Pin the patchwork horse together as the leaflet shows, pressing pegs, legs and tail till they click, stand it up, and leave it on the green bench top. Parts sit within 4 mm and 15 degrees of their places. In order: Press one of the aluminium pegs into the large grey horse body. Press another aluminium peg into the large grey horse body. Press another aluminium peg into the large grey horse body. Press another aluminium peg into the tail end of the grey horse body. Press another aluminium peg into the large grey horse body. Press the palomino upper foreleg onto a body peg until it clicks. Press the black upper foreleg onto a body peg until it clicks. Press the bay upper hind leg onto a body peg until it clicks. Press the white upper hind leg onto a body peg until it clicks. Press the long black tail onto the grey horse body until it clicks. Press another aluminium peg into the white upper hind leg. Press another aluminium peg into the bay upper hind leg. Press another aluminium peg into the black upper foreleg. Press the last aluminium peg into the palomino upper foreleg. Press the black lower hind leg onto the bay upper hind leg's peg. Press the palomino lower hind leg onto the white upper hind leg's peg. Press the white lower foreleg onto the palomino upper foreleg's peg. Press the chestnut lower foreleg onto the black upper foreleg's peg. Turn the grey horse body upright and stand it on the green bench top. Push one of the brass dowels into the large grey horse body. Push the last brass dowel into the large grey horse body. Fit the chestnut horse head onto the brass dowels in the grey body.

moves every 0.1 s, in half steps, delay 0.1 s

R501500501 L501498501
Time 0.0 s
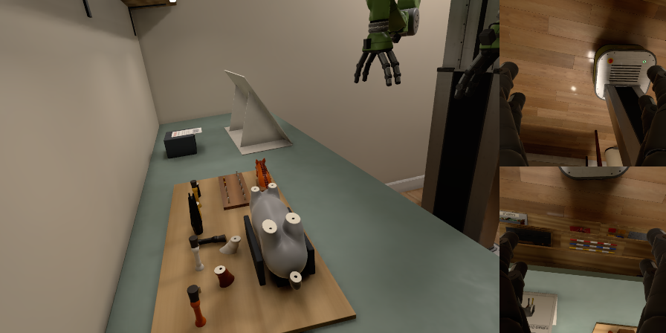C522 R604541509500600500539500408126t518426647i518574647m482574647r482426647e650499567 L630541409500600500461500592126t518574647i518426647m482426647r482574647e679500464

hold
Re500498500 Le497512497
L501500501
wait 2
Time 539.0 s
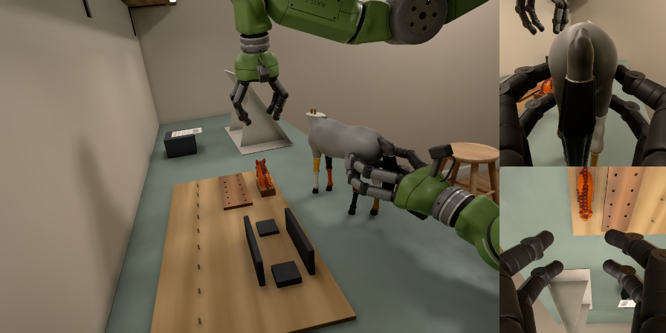C522 R501540422496596526402501481048t519464646i518528646m482528646r482472646e579497409 L552559383451482585587500550058t518537646i518463646m482464646r482535645e643524318

R498542500500502502500t500504501e500514500 Li501542487m501543483r501457481
R502544498t500504500i500494499m500494499r500506499e506512500 Li501542487m501543483r501457481
R502544500t500502500i500501500m500501500r500499500 Li501542487m501543483r501457481
R502548498 Li501542487m501543483r501457481
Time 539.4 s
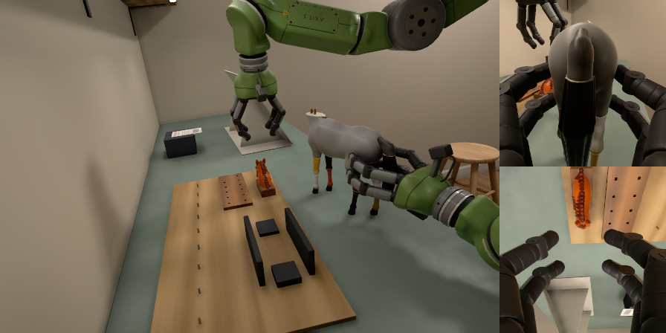C522 R500550422496597526402501483043t519469647i518528646m482528646r482472646e579500409 L552559383451482585587500550058t518537646i518463646m482464646r482535645e643524318

R502546500 Li501542487m501543483r501457481
R502546500 Li501542487m501543483r501457481
R502542500 Li501542487m501543483r501457481
R504532498 Li501542487m501543483r501457481
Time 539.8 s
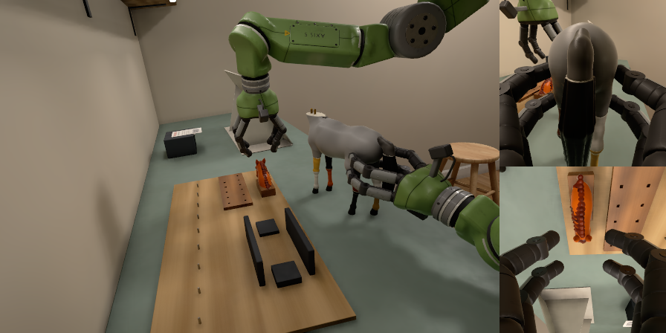C522 R500560422496596526402501482045t519469646i518531647m482531646r482470647e580504409 L552559383451482585587500550058t518537646i518463646m482464646r482535645e643524318

R504524498 Li501542487m501543483r501457481
R502526498 Li501542487m501543483r501457481
R502536500 Li501542487m501543483r501457481
R502546500 Li501542487m501543483r501457481
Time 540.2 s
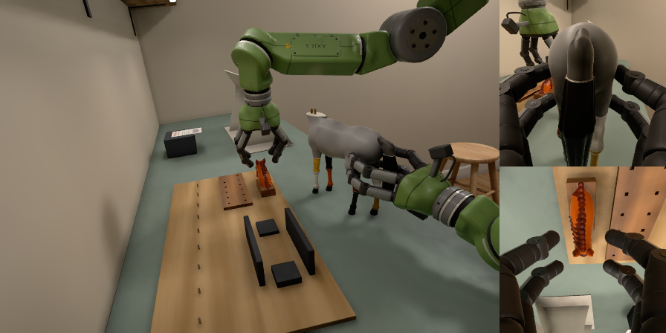C522 R500568422496596526402500482046t519469646i518531647m482531646r482470647e580506409 L552559383451482585587500550058t518537646i518463646m482464646r482535645e643524318

R502548500 Li501542487m501543483r501457481
R502536498 Li501542487m501543483r501457481
R502524500 Li501542487m501543483r501457481
R502512500 Li501542487m501543483r501457481
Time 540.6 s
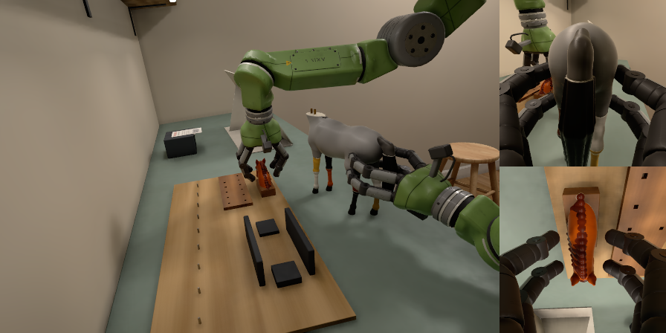C522 R500576422496597526402501482046t519469646i518531647m482531646r482470647e580508409 L552559383451482585587500550058t518537646i518463646m482464646r482535645e643524318

R502506500 Li501542487m501543483r501457481
Li501542487m501543483r501457481
Li501542487m501543483r501457481
Li501542487m501543483r501457481
Li501542487m501543483r501457481
Li501542487m501543483r501457481
Li501542487m501543483r501457481
R502498498 Li501542487m501543483r501457481
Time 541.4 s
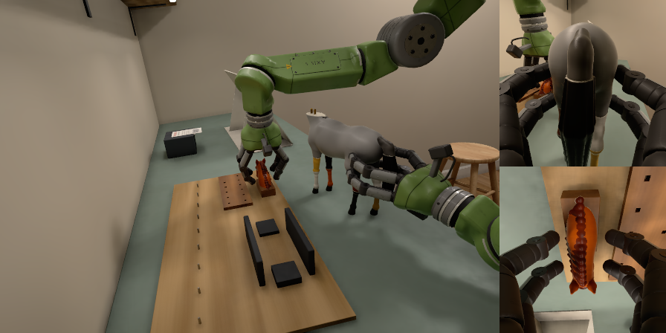C522 R500577422496596526402500482046t519469646i518531647m482531646r482470647e580508409 L552559383451482585587500550058t518537646i518463646m482464646r482535645e643524318

Li501542487m501543483r501457481
Li501542487m501543483r501457481
Li501542487m501543483r501457481
Li501542487m501543483r501457481
Rt500501500i500498500m500499500r500502500 Li501542487m501543483r501457481
Rt500505500i500495500m500495500r500505500 Li501542487m501543483r501457481
R502496502 Li501542487m501543483r501457481
Rt500505500i500495500m500495500r500505500 Li501542487m501543483r501457481
Rt500505500i500495500m500495500r500505500 Li501542487m501543483r501457481
Rt500505500i500495500m500495500r500505500 Li501542487m501543483r501457481
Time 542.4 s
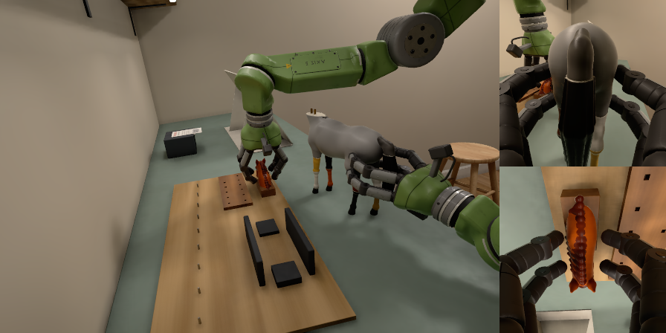C522 R500577422495596526402500482036t519474646i518526647m482526646r482474647e580508409 L552559383451482585587500550058t518537646i518463646m482464646r482535645e643524318

Rt500505500i500495500m500495500r500505500 Li501542487m501543483r501457481
Rt499500500i500495500m500495500r500505500 Li501542487m501543483r501457481
Rt500499500i500495500m500495500r500505500 Li501542487m501543483r501457481
R502500500i500500499m500499500r500501500
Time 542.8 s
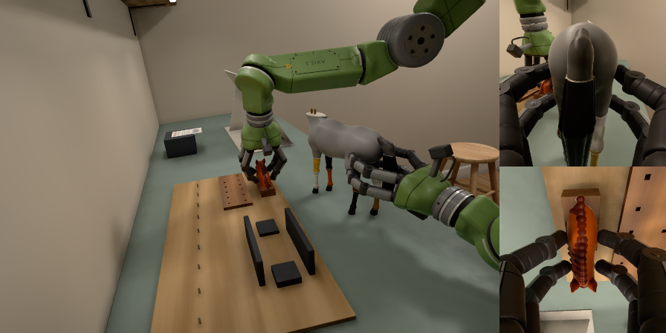C522 R500577422496597526402500482028t519478647i518522647m482521646r482479647e580508409 L552559383451482585587500550058t518537646i518463646m482464646r482535645e643524318

Rt500509497i500490496m500491497r500511496
Rt500519493i500479491m500479491r500523490
Rt500525489i500468485m500469484r500533483
Rt500523491
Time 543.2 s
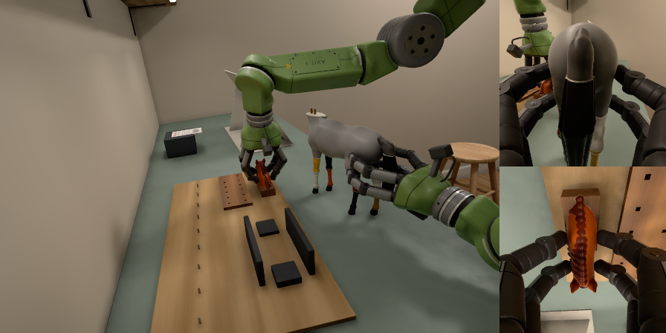C522 R500577422496596526402500482025t518479646i518520646m482519646r482481646e580508409 L552559383451482585587500550058t518537646i518463646m482464646r482535645e643524318

Rm500469485
Rt500521491
hold
R502496500
R502494500
